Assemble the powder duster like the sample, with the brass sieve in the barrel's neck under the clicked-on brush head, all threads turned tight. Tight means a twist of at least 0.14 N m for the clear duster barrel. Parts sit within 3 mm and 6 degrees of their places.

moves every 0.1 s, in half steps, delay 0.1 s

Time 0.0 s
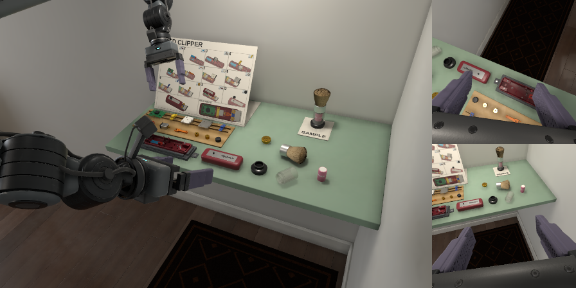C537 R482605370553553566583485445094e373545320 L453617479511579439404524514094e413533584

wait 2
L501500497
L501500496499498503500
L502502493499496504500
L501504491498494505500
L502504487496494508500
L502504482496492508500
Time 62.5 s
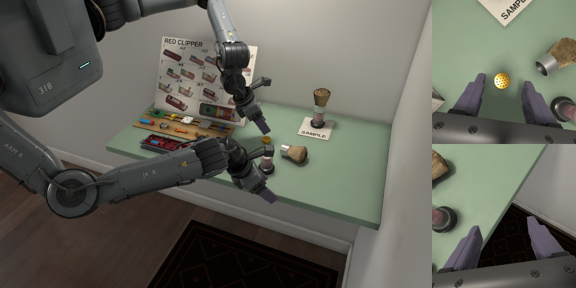C537 R527670414555582517529500404070e423613364 L531663483547588508517500401056e489563540

L510542498
L513544502
L513542502
L509532501499502498500
L506520500499500498474
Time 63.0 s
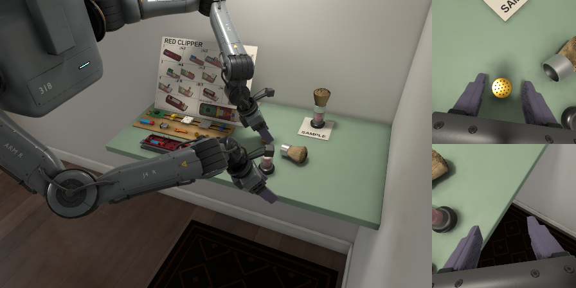C537 R527670414555582517529500404070e423613364 L534674483547588509517501401056e490568537

L503510501
hold
L500500500
hold
L500500500500500500496
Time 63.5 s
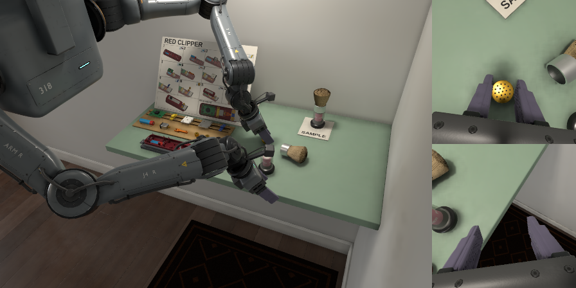C537 R527670414555582517529500404070e423613364 L534676483548587508517500401033e490570536

hold
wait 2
L500492500500502500500
L501482496500504500500
L498468482501514502500
L493454462500528506500e500468506
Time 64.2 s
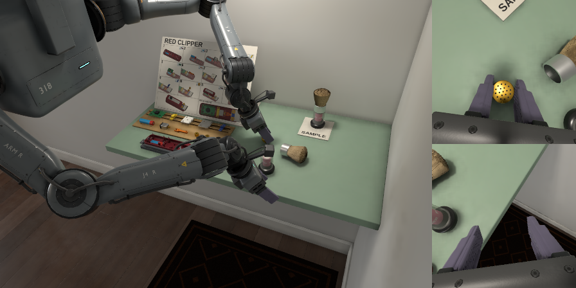C537 R527670414555582517529500404070e423613364 L534672481548588506512500401032e490568537

L489446440500544506500e499464504
L487444422499556504500e501468502
L483450412499562504500e502474495
L482454411498564501500e505474490
L486466416497560497500e503484490
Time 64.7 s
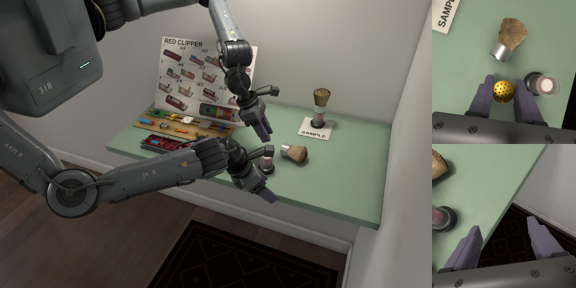C537 R527670414555582517529501404070e423613364 L531659462542590485466500406032e490560537

L489478423496554495500
L489490440497540497500
L493494462497526497500
L498498484499512498500
L499500496500504500500
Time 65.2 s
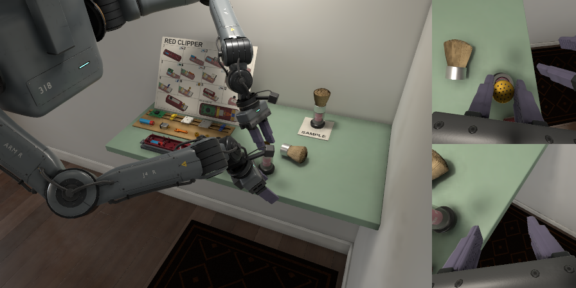C537 R527670414555582517529500404070e423613364 L528655446536588467432500426032e491558534

hold
hold
hold
L504502499
L508504497
L507506495499500498500
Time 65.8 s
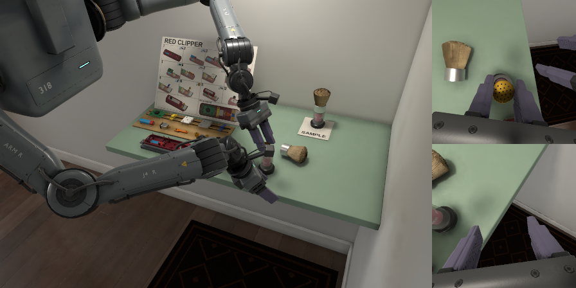C537 R527670414555582517529500404070e423613364 L529655446535588467432500427032e491558533

L507506495
L506506498
L506508498
L504510499
L500510500
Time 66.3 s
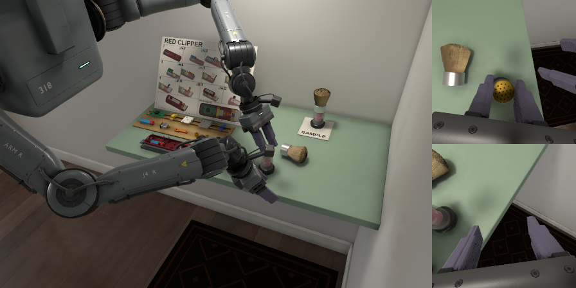C537 R527670414555582517529500404070e423613364 L531657445536587467432500427032e492559532

L500508500
L500510500
hold
hold
hold
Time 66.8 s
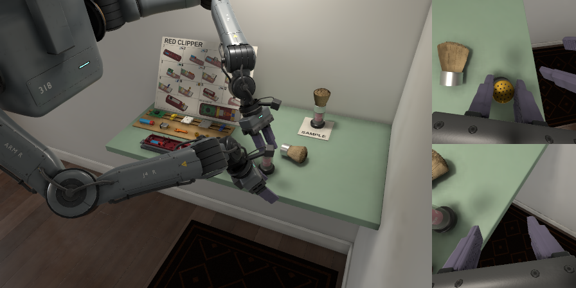C537 R527670414555582517529500404070e423613364 L530659445536587467432500427032e492561532

L501500502500500500516
hold
hold
hold
hold
L499502498
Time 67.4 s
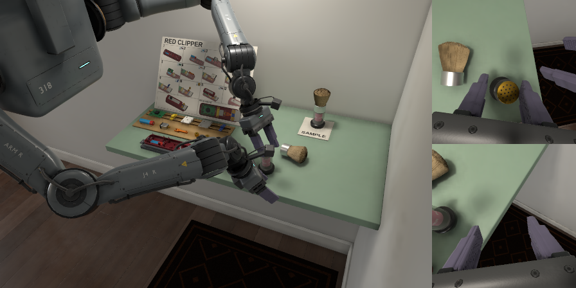C537 R527670414555582517529500404070e423613364 L531659445536587467432500427048e492561532

L497498499
L497492503
L494478506
L488462513
L489454517501500504500
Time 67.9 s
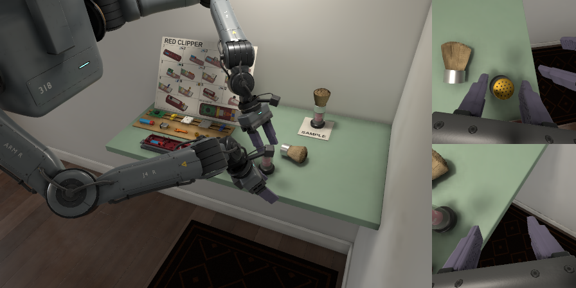C537 R527670414555582517529500404070e423613364 L529656446536587467432500427048e492560533

L500458523508498510500e495468508
L515472529514498516519e502466487
L534498535522496526500
L548522538527492533500
L555542535529492534500
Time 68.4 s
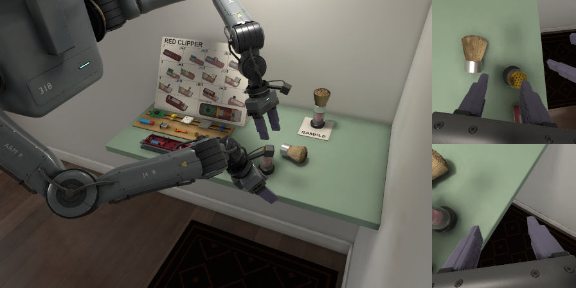C537 R527670414555582517529500404070e423613364 L535651455518597482435498424063e493552528

L555554533531494533500
L551552528528494530500
L544544522523494523500
L533528514516496514500
L519514506509498507500
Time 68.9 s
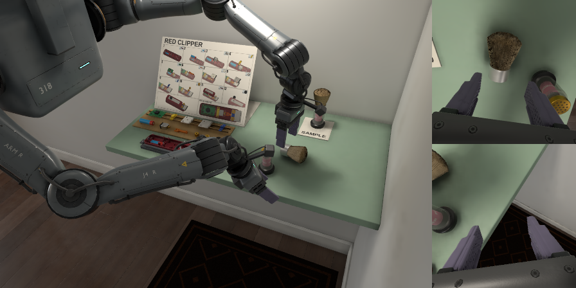C537 R527670414555582517529500404070e423613364 L547663462493600505439499421067e496562497

L510506505
hold
hold
hold
L500508500
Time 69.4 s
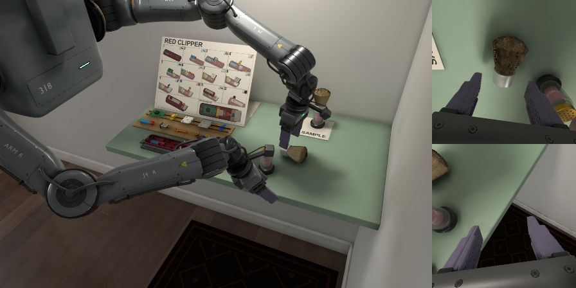C537 R527670414555582517529500404070e423613364 L548664463492599507439500420067e496563494

L498518501
L497534503501500502500
L497544503e493542488
L496548501e495542487
L497544503
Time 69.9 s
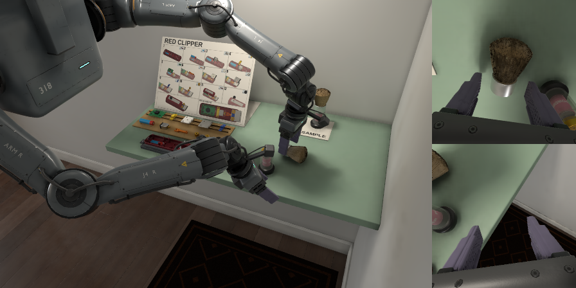C537 R527669414555582517529500404070e423613364 L548672463491599507439500420067e495569492

L498532501
L500520500500500500465
hold
L500502500
hold
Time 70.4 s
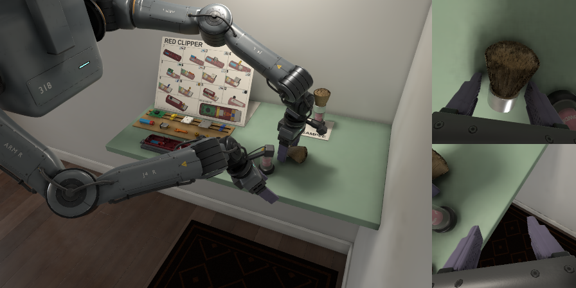C537 R527670414555582517529500404070e423613364 L547678463491599507439500421053e494575489

hold
hold
L500498500
L500490500
L500480500501500496490
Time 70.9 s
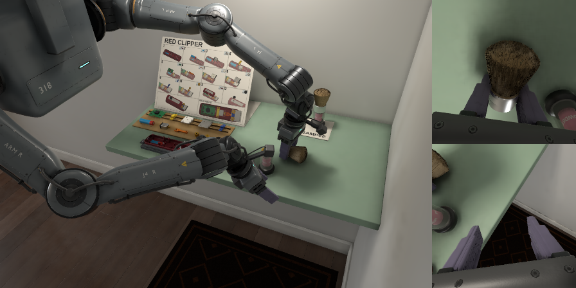C537 R527670414555582517529500404070e423613364 L547677463491599507439500421040e495574490

L497464497499496485500
L494448494497492475500e514454591
L490440489494488466500e508464604
L486440486493484456500e498470601
L483442483489484453500
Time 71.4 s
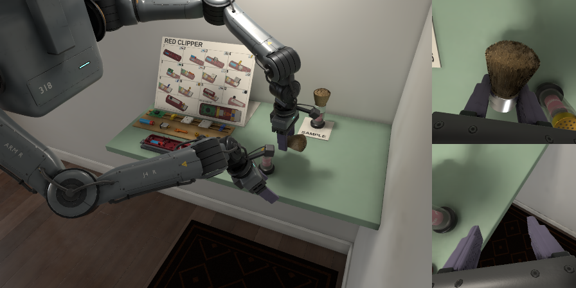C537 R527669414555582517529501404070e423613364 L546665461513599505447511416040e497565508

L482446481487484454500
L484458480487484452500
L484468480485486452500
L482476481483486453500
L484476480483486453500
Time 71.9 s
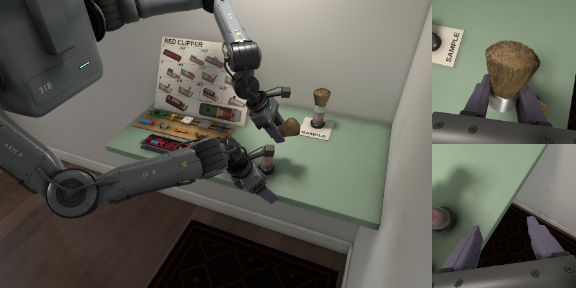C537 R527670414555582517529501404070e423613364 L541652456560580498470520407040e494562523

L484478480481488454500
L484484478479490452500
L481498477479492452500e503538463
L481508477479492452500e504550454
L481514477477494455500e500552447
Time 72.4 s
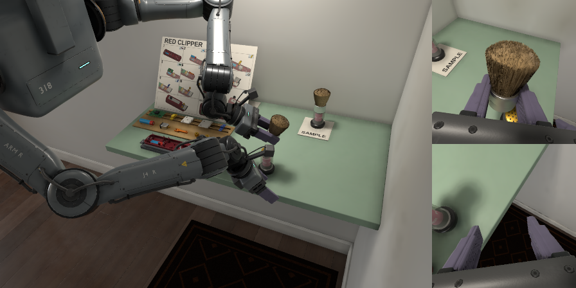C537 R527670414555582517529500404070e423613364 L536649450587549493486511402040e495568519

L482518479479496459500
L488514483485498469500
L490508491491500482500
L497502497495500491500
hold
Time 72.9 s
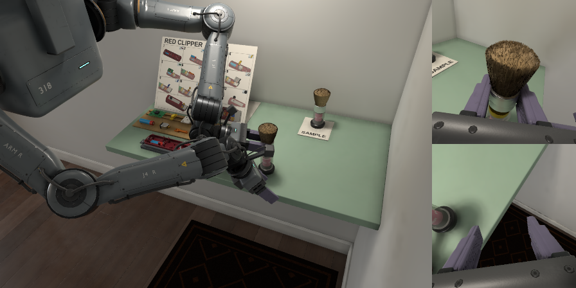C537 R527670414555582517529500404070e423613364 L532653446597521490490500401040e495579506

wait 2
L500502500
L500506500502500499500
L500510500
L500510500
L498510501
